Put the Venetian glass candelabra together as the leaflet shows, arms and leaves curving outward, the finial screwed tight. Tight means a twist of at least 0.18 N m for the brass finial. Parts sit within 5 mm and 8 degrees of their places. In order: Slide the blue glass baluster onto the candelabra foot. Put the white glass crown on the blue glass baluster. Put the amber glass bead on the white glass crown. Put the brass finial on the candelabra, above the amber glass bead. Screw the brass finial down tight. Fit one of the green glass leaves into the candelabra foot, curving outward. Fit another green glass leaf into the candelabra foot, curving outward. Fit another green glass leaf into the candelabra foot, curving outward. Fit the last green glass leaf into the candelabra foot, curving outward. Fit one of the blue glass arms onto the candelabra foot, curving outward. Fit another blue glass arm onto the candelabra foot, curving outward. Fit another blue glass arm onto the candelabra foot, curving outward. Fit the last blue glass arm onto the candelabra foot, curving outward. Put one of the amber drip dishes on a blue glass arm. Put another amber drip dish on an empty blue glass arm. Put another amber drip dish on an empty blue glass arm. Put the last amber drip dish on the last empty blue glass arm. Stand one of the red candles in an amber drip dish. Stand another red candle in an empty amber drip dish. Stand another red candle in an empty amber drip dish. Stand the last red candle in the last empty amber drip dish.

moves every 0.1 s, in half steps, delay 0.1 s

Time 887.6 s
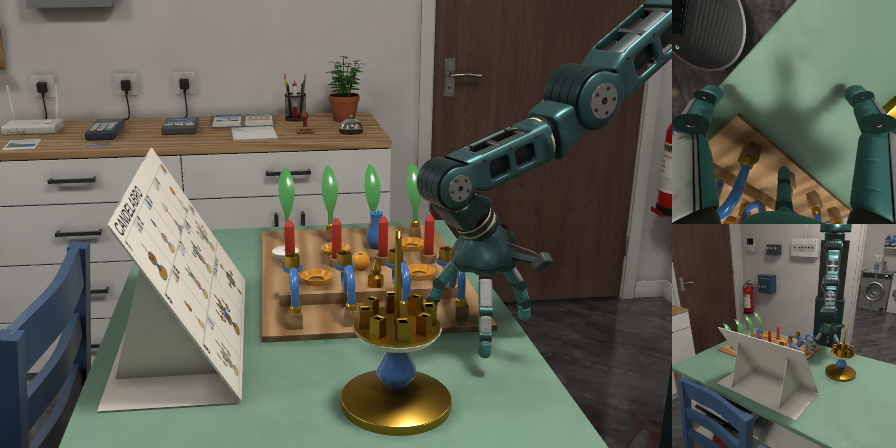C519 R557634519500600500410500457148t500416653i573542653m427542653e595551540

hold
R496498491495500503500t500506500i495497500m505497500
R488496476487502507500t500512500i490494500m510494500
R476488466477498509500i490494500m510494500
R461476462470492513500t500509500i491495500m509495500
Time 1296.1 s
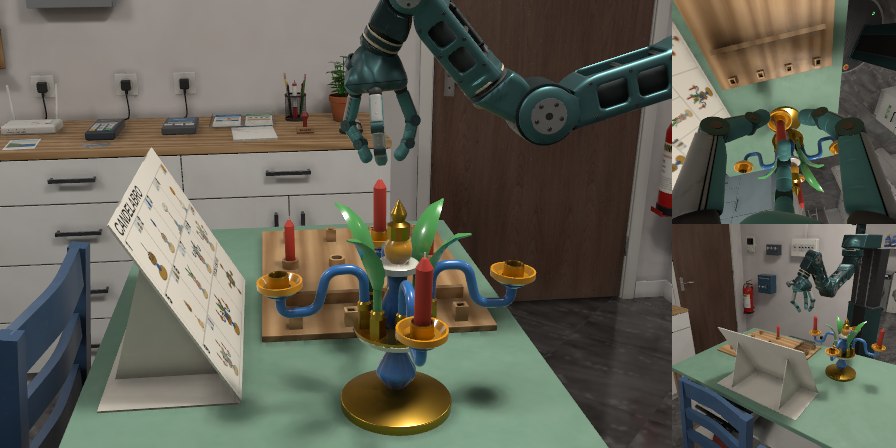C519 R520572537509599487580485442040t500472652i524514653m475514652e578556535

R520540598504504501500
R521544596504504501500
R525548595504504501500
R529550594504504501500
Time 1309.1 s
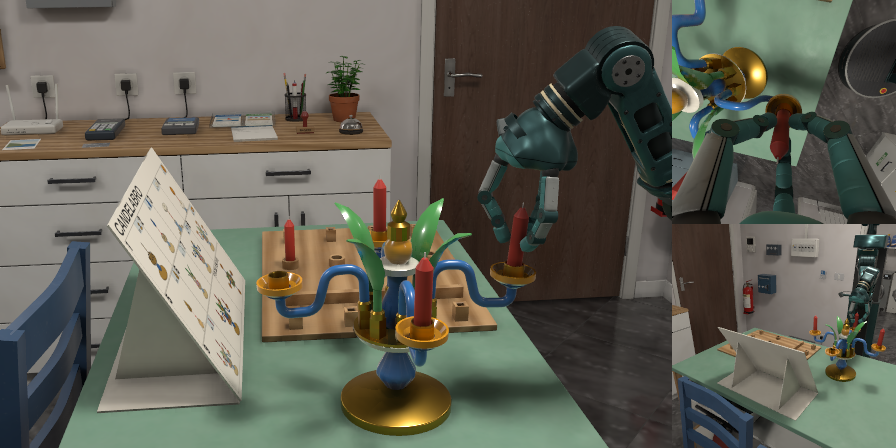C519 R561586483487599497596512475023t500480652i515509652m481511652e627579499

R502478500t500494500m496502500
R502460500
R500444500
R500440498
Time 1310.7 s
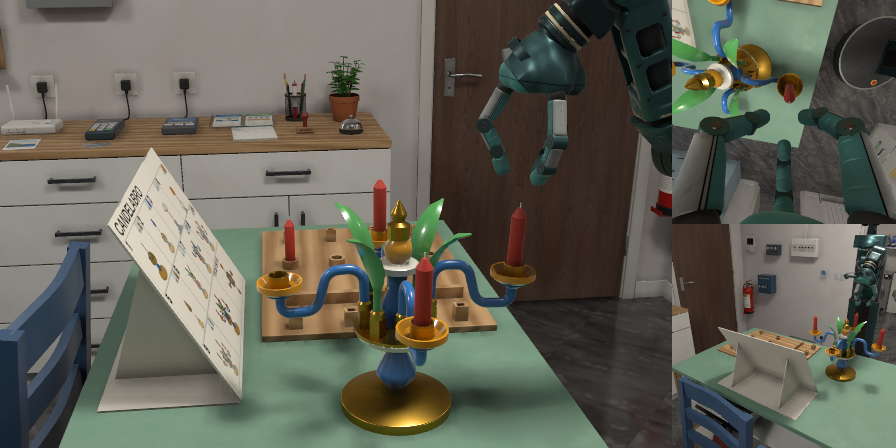C519 R561562480490599498596509472040t500472652i524514652m475514652e619560493

B493500443
R500498508 B491501433
B490501428
B491501429
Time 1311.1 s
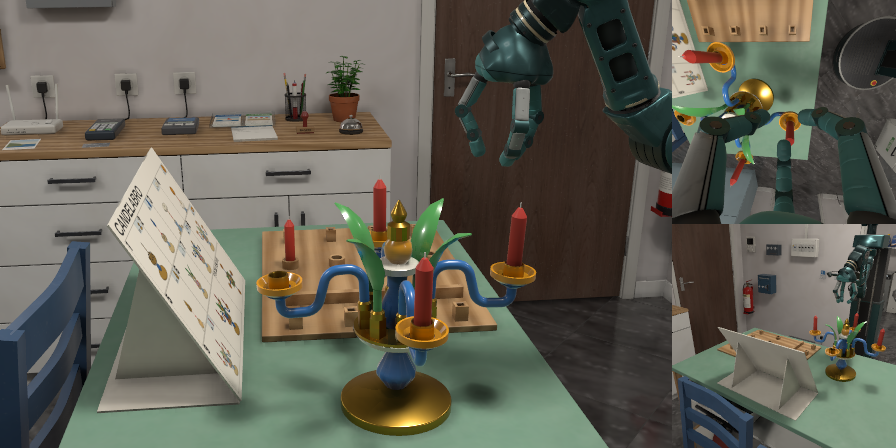C519 R557562506490599499590509457040t500472652i524514652m475514652e617560507

B492500435
B493500446
B494500460
R500500498 B497500477
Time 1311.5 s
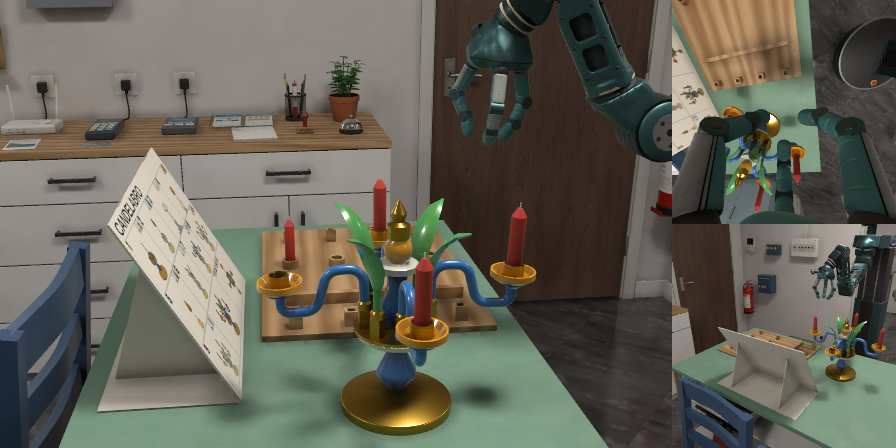C519 R558562533490599501581509442040t500472652i524514652m475514652e617560525

R501500496 B502500491
R499500494 B511500494
B524500489
B537499481
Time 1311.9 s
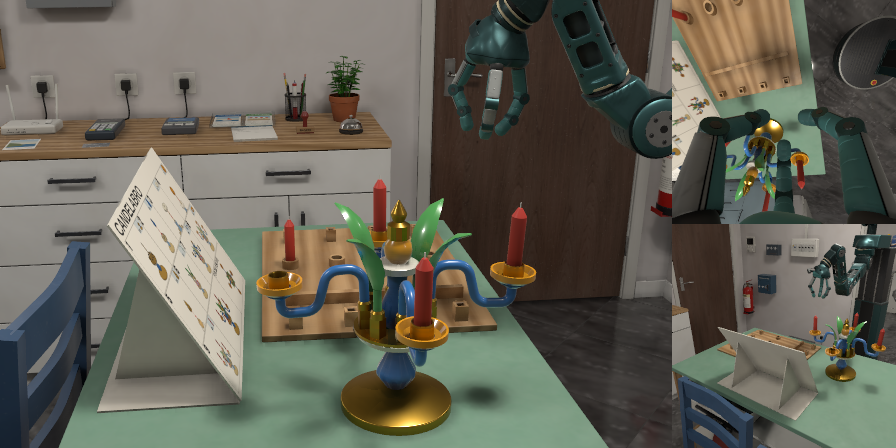C519 R557562539489599502578509439040t500472652i524514652m475514652e616560530

B548499475
B557499469
R495504505 B563498466
B567498462
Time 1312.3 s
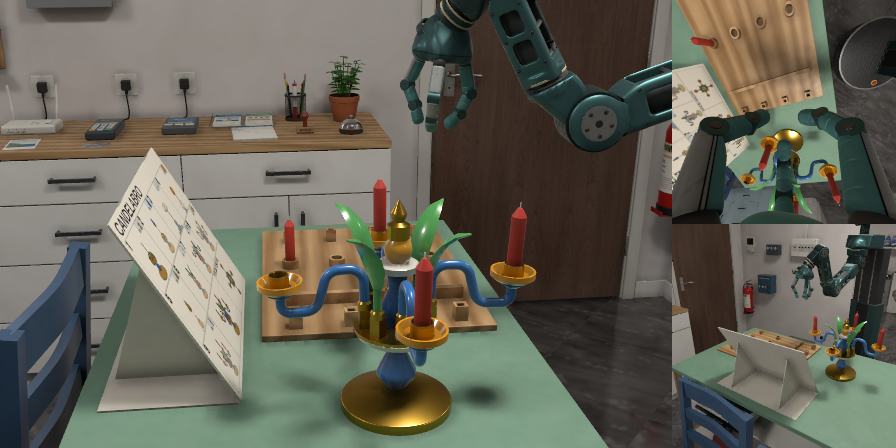C519 R538562556490599502574509433040t500472652i524514652m475514652e598560541

B568498462
B566498463
B561498464
B554498469
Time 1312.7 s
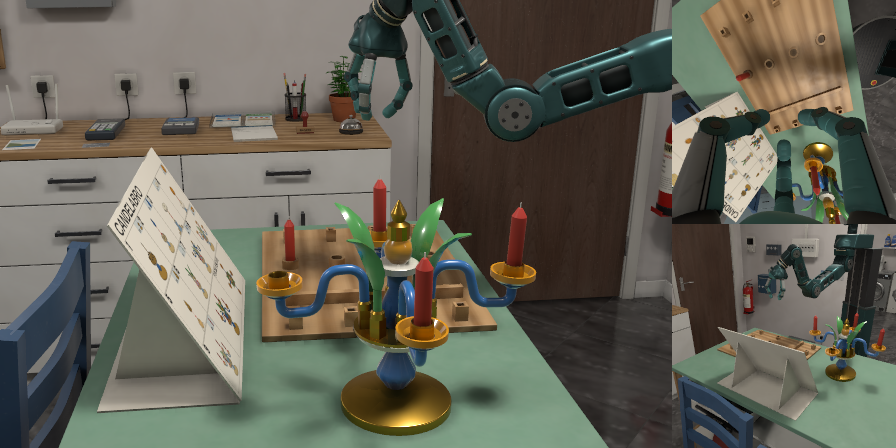C519 R514563582491599503566509425040t500472652i524514652m475514652e573560560

B545499475
B534499482
R507496494 B522500488
hold
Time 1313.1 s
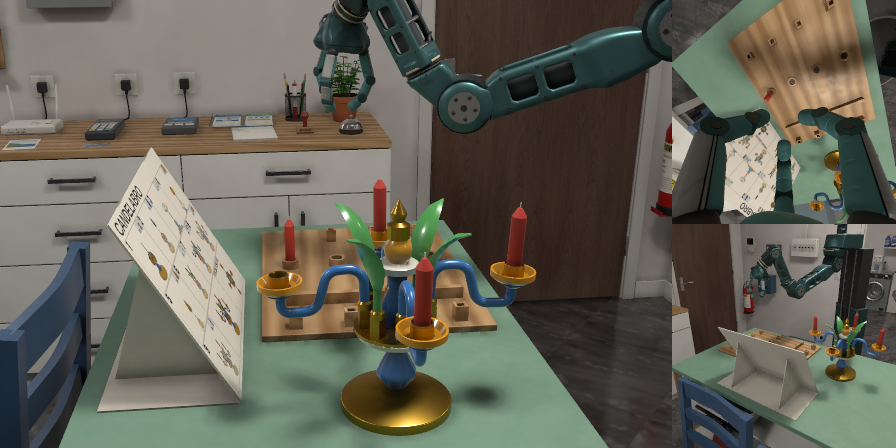C519 R501563600491600504561508421040t500472652i524514652m475514652e557560575

hold
hold
hold
R498500500
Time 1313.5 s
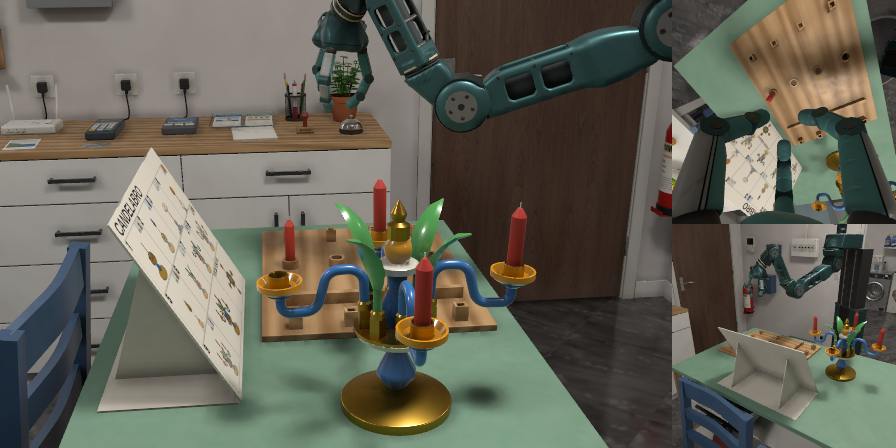C519 R501562600490599504560509421040t500472652i524514652m475514652e555560577

hold
hold
hold
hold
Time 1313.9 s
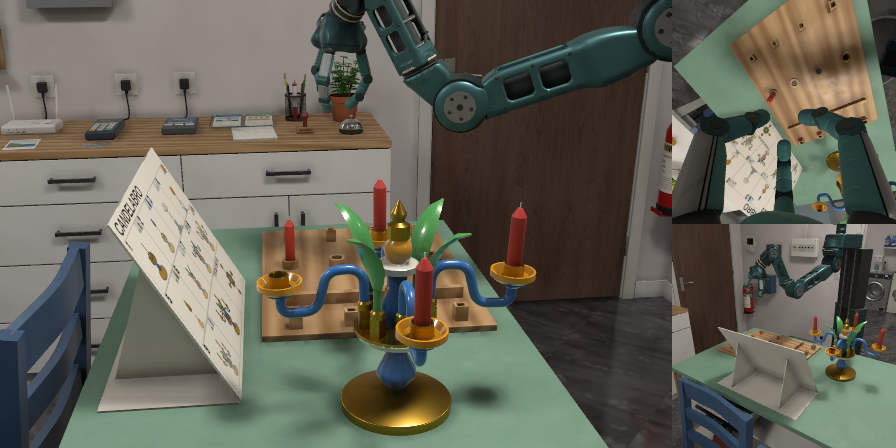C519 R501563601491599504560509421040t500472652i524514652m475514652e555560577

R488516501502492498500
R470536505503484495500
R454556504504476491500
R447568500504472491500
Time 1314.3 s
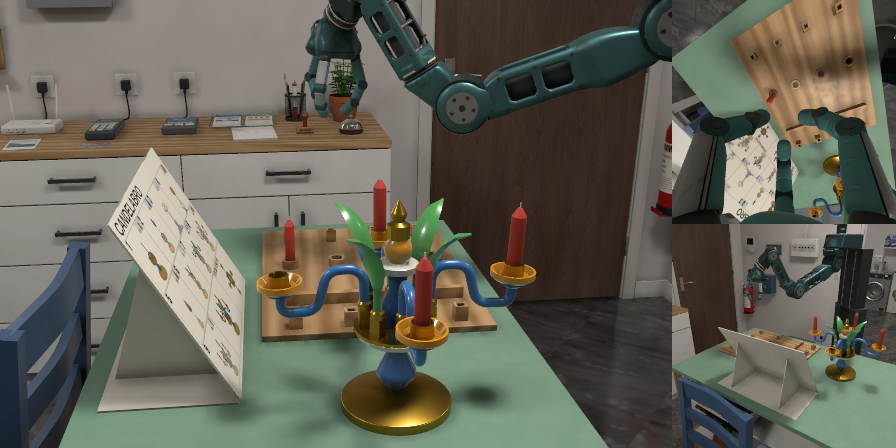C519 R496568601494600505568508427040t500472652i524514652m475514652e556561577

R447580491503468493500
R450586489501468494500
R456588485499470496500
R459592483497472497500
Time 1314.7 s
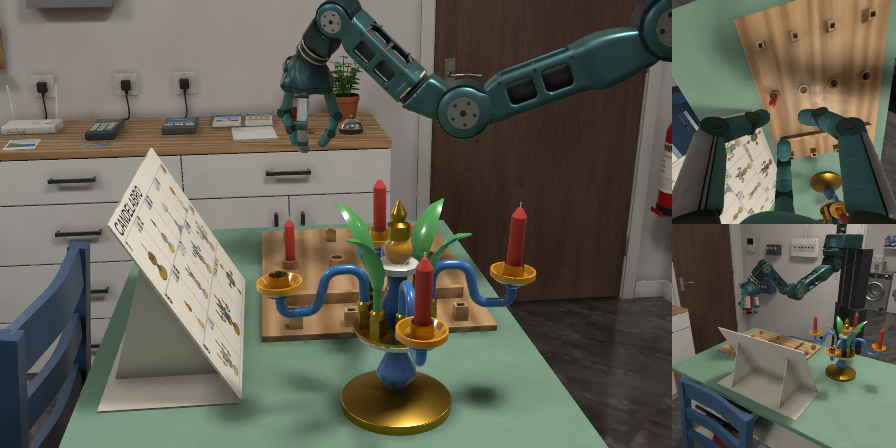C519 R487583600499600505581504442040t500472652i524514652m475514652e556562576

R465596481496476499500
R471594482494478499500
R480586484494484501500
R487572489496490501500
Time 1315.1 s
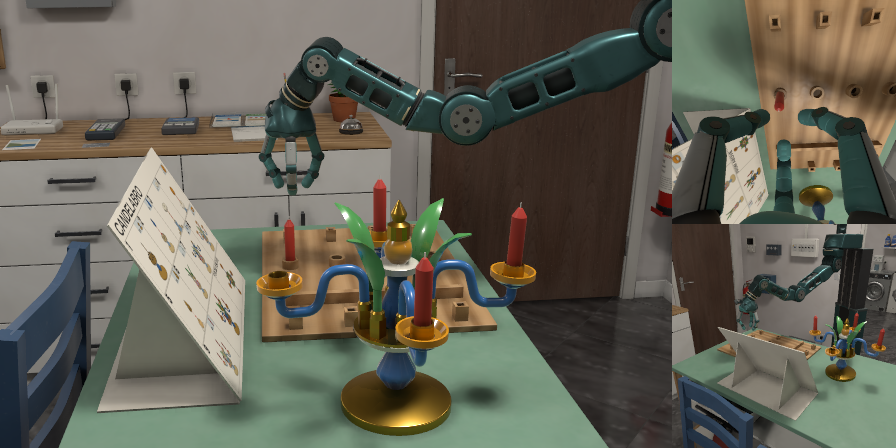C519 R480602596500600501590500456040t500472652i524514652m475514652e557565576

R494552493
R497530497
R498514500
hold
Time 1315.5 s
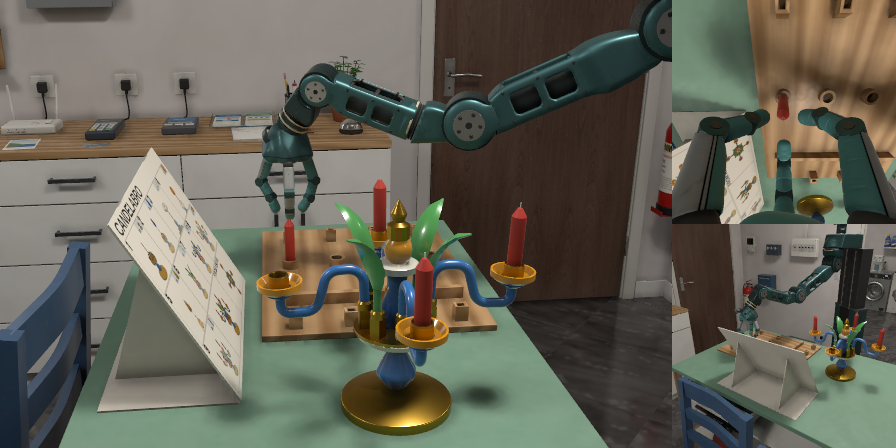C519 R479612594500600500591500458040t500472652i524514652m475514652e559567576

hold
hold
hold
R500524500500498500500
R500546500
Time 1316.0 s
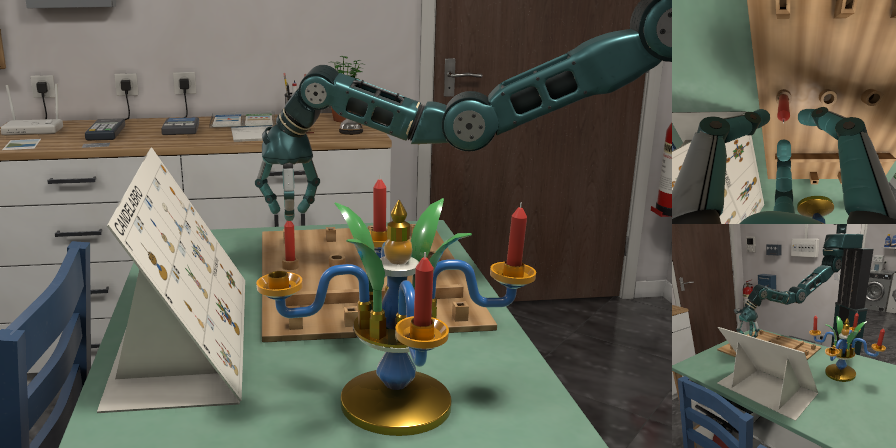C519 R479612595500600500591500458040t500472652i524514652m475514652e559567576

R500558500
R498550500
R500542500
R500530500
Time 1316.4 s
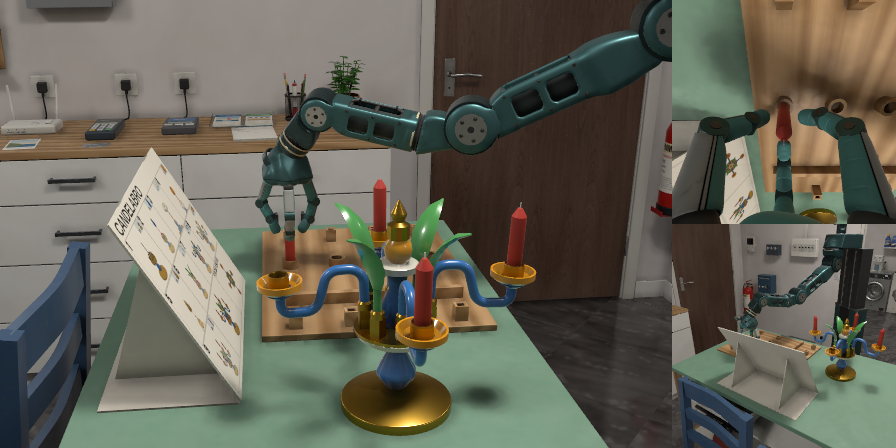C519 R479623595500600500591500459040t500472652i524514652m475514652e560569576

R500518500
R500506500
hold
hold
Rt500505500i496498500m503498500
